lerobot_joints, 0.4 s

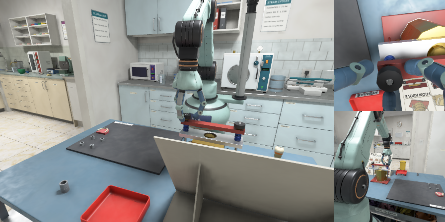R joints -6 30 83 -1 62 -48, 555 60 1063, 1 0 -100, 58 81 1, 44, tips 0 -30 146, 26 15 146, -26 15 146. Torso joints 308. Base. Camera 1071 222 1262, -86 -39 -32, -41 91 0
{"j1.pos": -6.2, "j2.pos": 29.7, "j3.pos": 82.8, "j4.pos": -0.6, "j5.pos": 61.8, "j6.pos": -47.9, "grip.pos": 31, "thumb_x.pos": 0.0, "thumb_y.pos": -29.9, "thumb_z.pos": 146.2, "index_x.pos": 25.9, "index_y.pos": 14.5, "index_z.pos": 146.2, "middle_x.pos": -25.8, "middle_y.pos": 14.7, "middle_z.pos": 146.3, "t1.pos": 308.5, "forward.pos": 0.0, "left.pos": 0.0, "turn_left.pos": 0.0}

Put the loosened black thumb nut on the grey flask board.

{"j1.pos": -6.1, "j2.pos": 29.8, "j3.pos": 82.5, "j4.pos": -0.4, "j5.pos": 62.1, "j6.pos": -0.4, "grip.pos": 31, "thumb_x.pos": 0.0, "thumb_y.pos": -29.2, "thumb_z.pos": 146.2, "index_x.pos": 26.0, "index_y.pos": 15.3, "index_z.pos": 145.9, "middle_x.pos": -25.9, "middle_y.pos": 14.8, "middle_z.pos": 146.2, "t1.pos": 308.5, "forward.pos": -0.2, "left.pos": 0.0, "turn_left.pos": 0.0}
